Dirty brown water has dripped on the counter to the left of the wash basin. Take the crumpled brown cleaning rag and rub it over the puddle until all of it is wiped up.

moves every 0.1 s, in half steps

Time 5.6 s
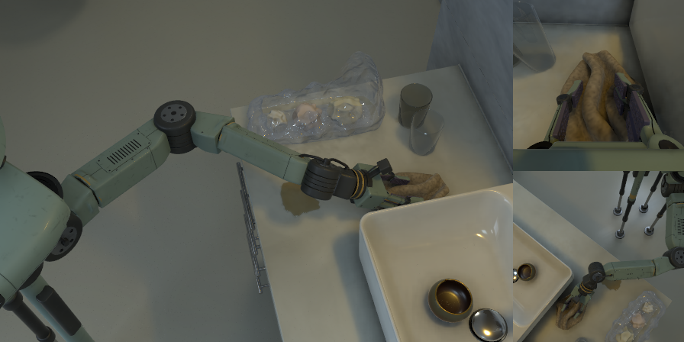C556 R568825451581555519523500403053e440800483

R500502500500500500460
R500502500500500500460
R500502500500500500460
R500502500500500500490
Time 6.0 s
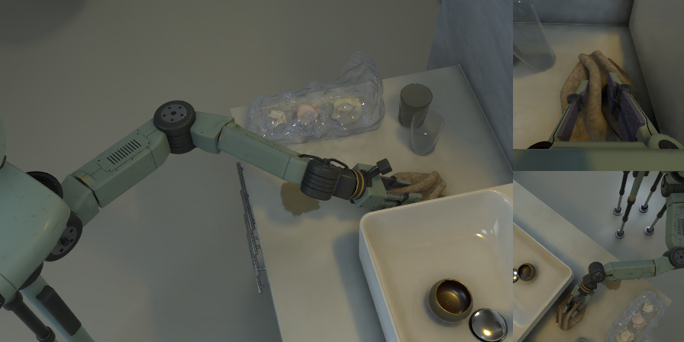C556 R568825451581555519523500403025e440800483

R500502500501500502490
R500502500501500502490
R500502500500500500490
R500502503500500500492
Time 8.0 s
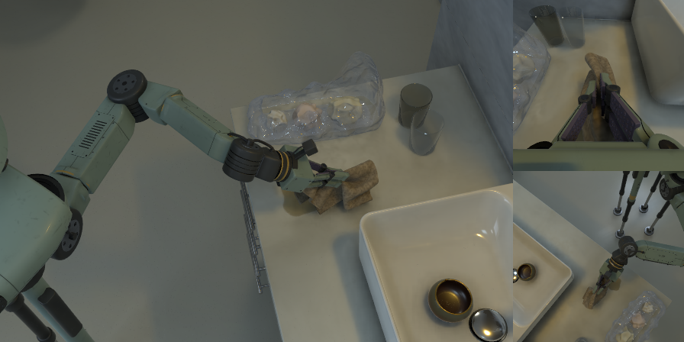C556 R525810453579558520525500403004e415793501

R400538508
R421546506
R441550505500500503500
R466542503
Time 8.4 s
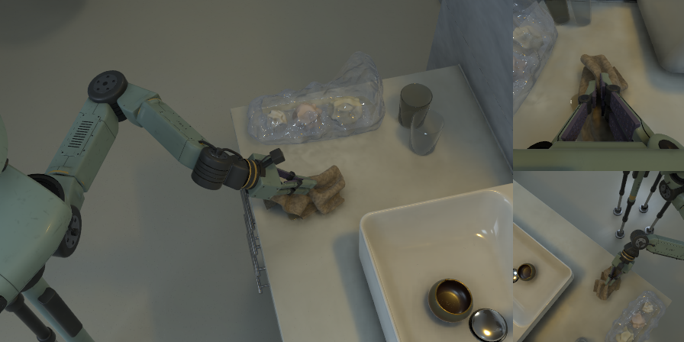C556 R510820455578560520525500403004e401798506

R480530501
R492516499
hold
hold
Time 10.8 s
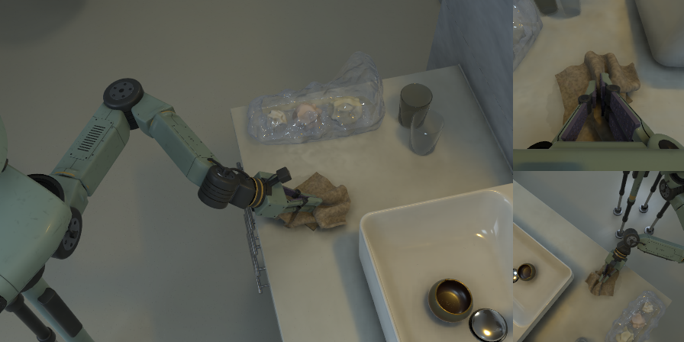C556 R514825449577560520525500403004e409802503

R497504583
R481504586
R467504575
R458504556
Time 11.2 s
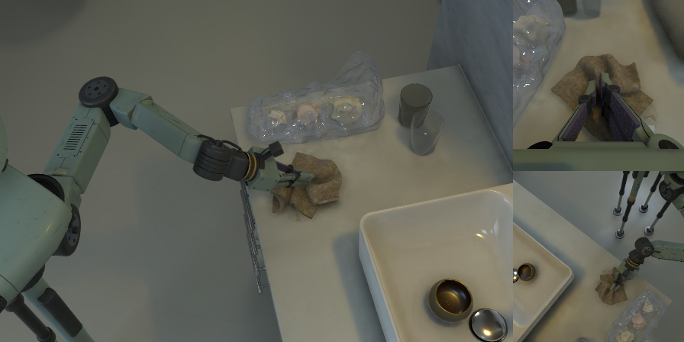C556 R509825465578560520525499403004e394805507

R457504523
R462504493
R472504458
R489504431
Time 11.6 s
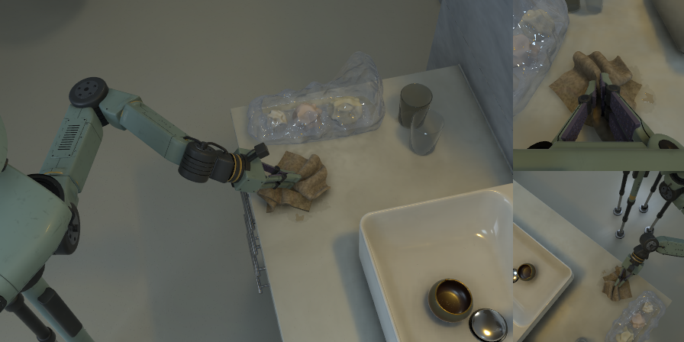C556 R502825461578560520525500403004e387806508

R505506412
R523506410
R537506417
R545504441
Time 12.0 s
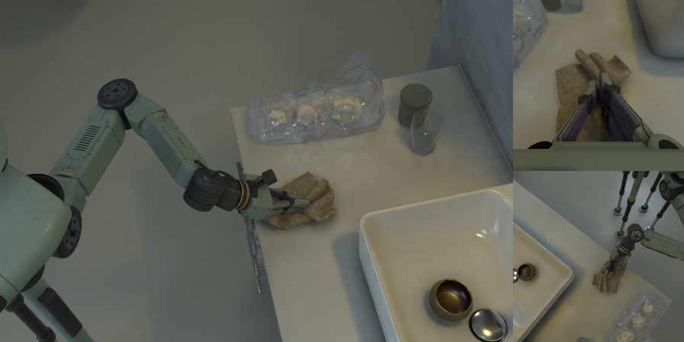C556 R507825444577560521526500403004e405804504

R546504471
R542504506
R530504542
R515504571
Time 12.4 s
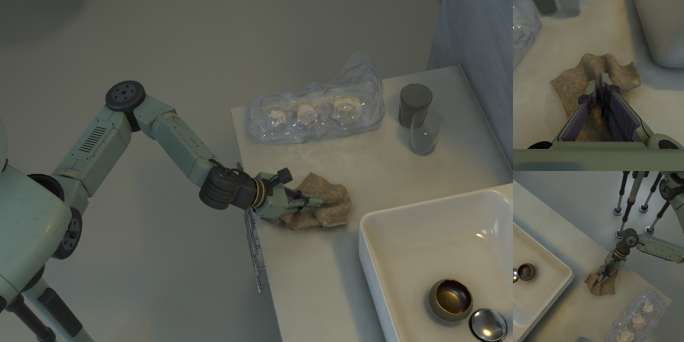C556 R515825448577560520525500403004e410804502

R497504589
R478504595
R463504583
R455504559
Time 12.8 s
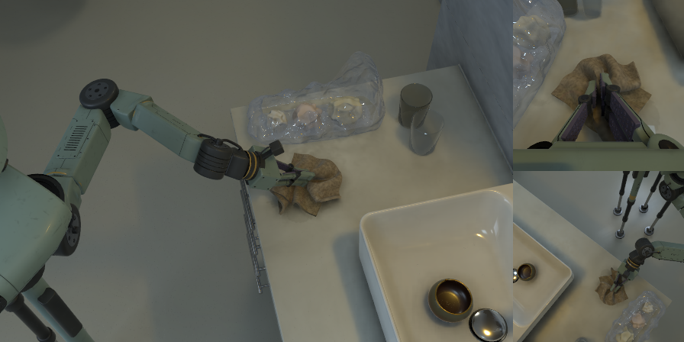C556 R509825466578560520525499403004e394806507

R452504527
R458504491
R470506455
R488506424
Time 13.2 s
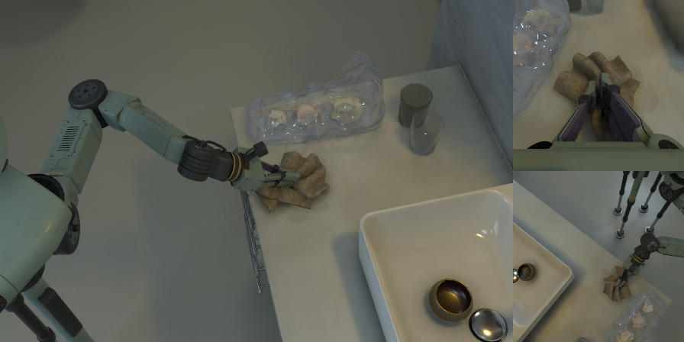C556 R502825462578560520525500403004e387807508

R507506403
R525506403
R540506411
R547506434
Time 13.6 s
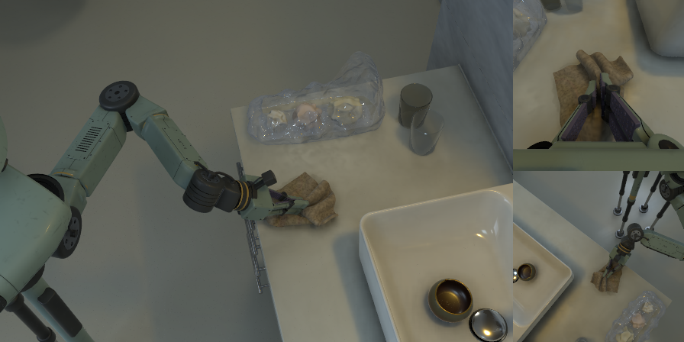C556 R508825443577560520525500403004e406805504

R544506463
R531504484
R518504493
hold
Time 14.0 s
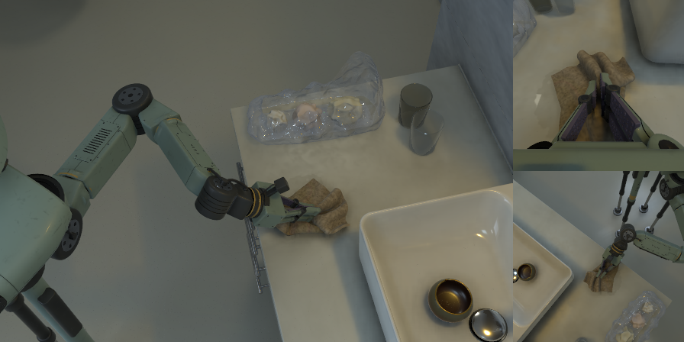C556 R513825440577560520525500403004e414805501

hold
hold
R508486501
R517468501
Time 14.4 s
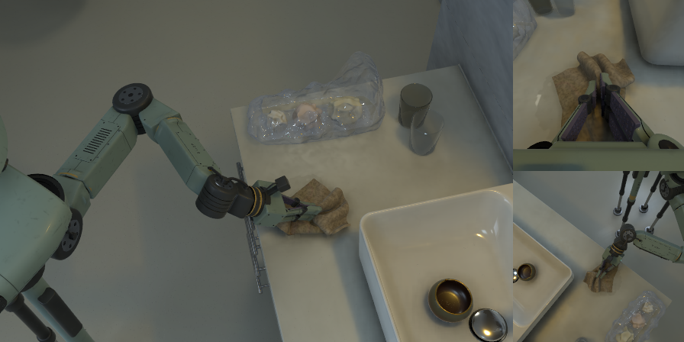C556 R514823441577560520525500403004e414804501

R535450504502500499500
R553442507
R573450512500502497500
R587458516
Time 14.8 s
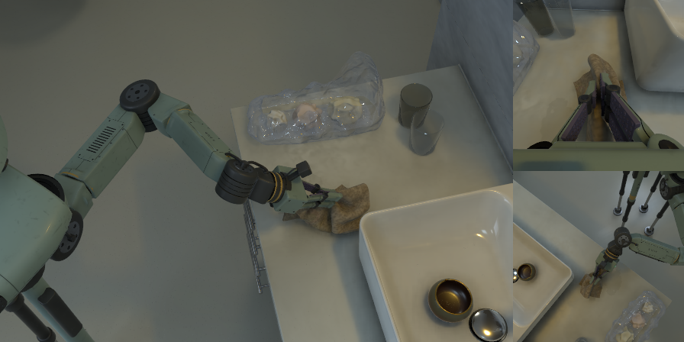C556 R526812443578560520525500403004e421798498

R594474518500502494500
R598486517
R601502517500502494500
R601512517
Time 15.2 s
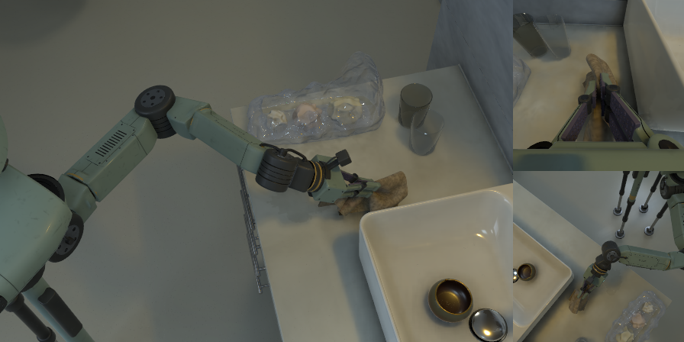C556 R547810447579558519524500403004e430797492

R598526517502502496500
R591538515502502496500
R571544513
R554544512502500496500
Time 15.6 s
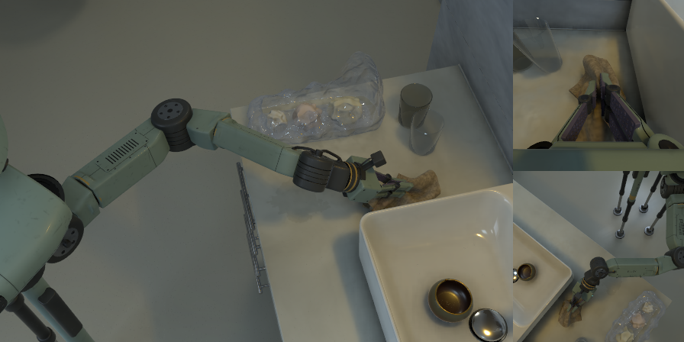C556 R565818450580557519523500403004e439800484

R534538506502500496500
R517528501
R506514500
R503506500
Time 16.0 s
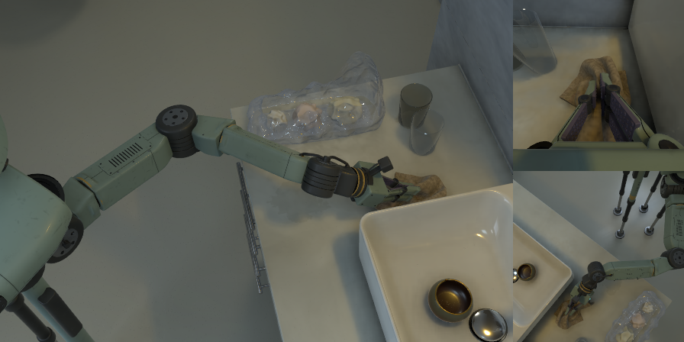C556 R569823451581555520523500403004e441803482

hold
hold
hold
R500500500500500500526
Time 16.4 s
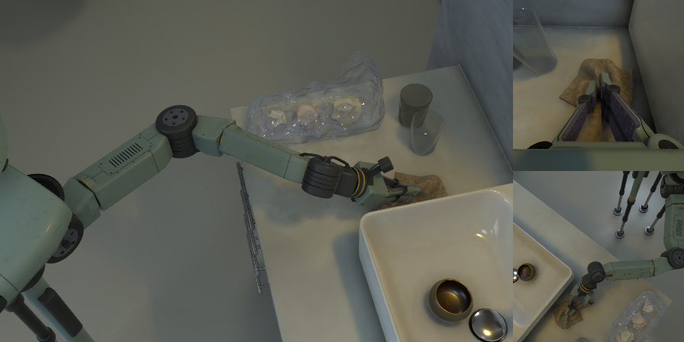C556 R569823451581555520523500403004e441803482

hold
hold
hold
hold
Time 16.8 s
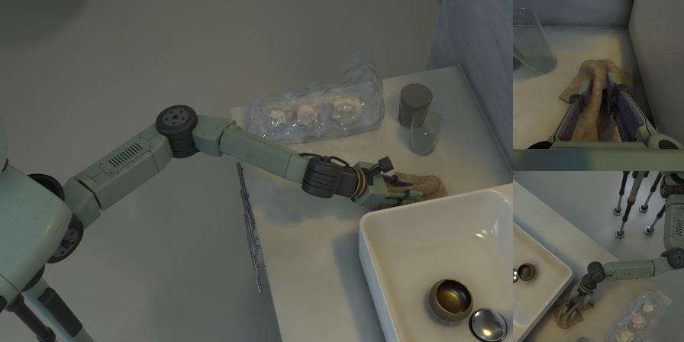C556 R569823451581555520523500403029e441803482

hold
R497496500500500500537
R494484500
R487468498500500500540
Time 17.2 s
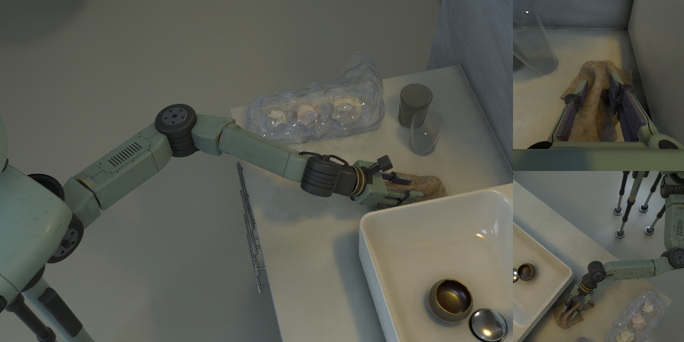C556 R568821451581555520523500403039e441803482

R476450497500500500537
R463438497500500500535
R452428496e477458522
R442428496500500500524e469458526
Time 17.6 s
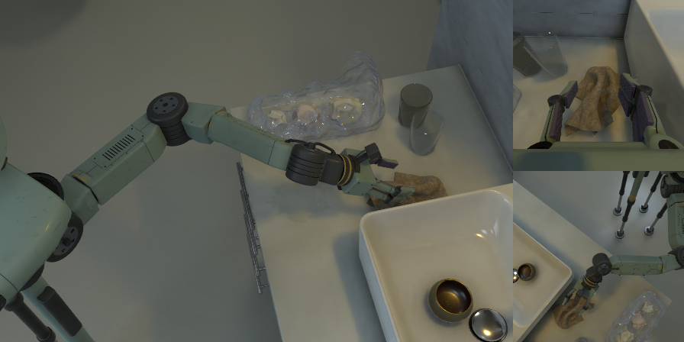C556 R559807450581555519523500403074e437796486

R433430499
R432442500498500501510
R438446500
R446460498
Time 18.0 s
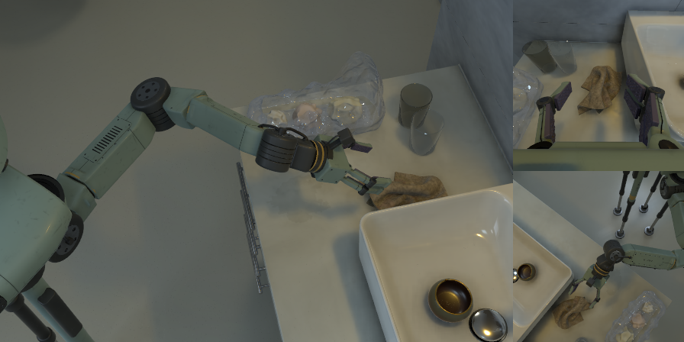C556 R545794449581555519523500403088e430790491

R460474499501500502500
R476486499
R489492499
R496498501500500500503
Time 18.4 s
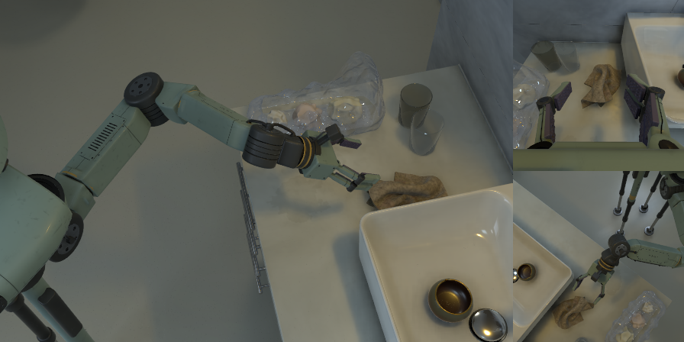C556 R540791449581555519523500403088e427787493

hold
hold
hold
hold
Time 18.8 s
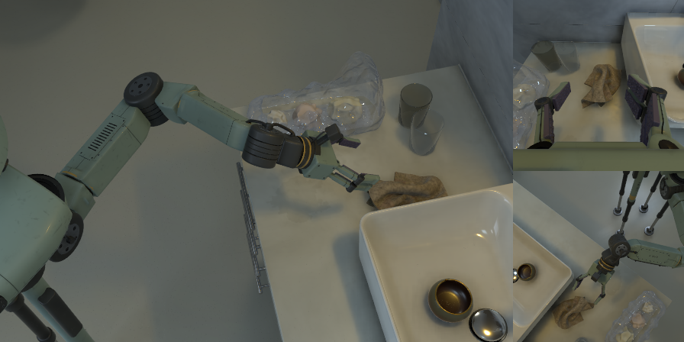C556 R540792449581555519523500403091e426787494

hold
hold
hold
hold
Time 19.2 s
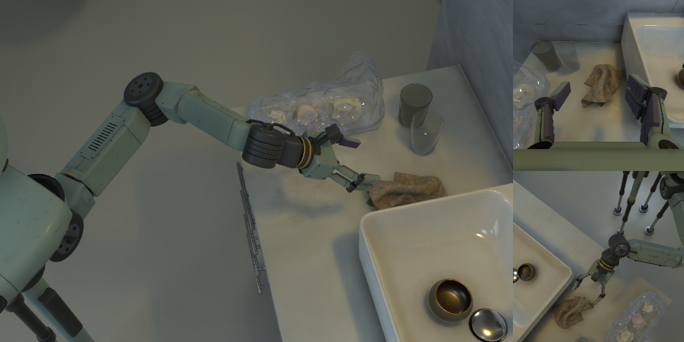C556 R540792449581555519523500403091e426787494

hold
hold
hold
hold
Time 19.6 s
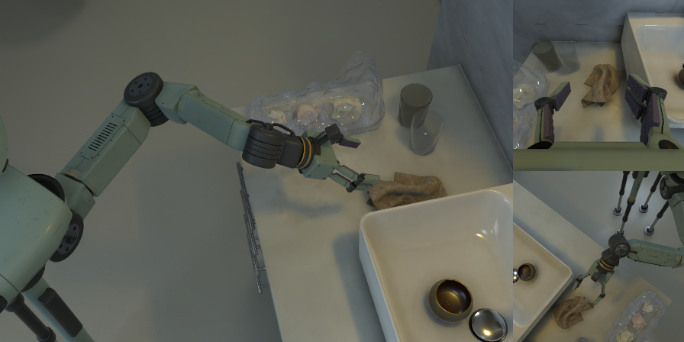C556 R540792449581555519523500403091e426787494

hold
hold
hold
hold
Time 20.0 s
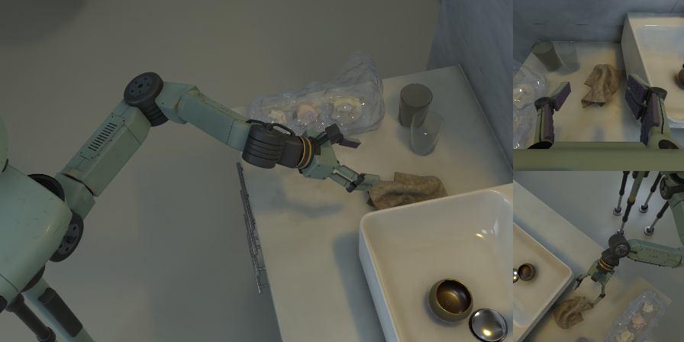C556 R540792449581555519523500403091e426787494

done
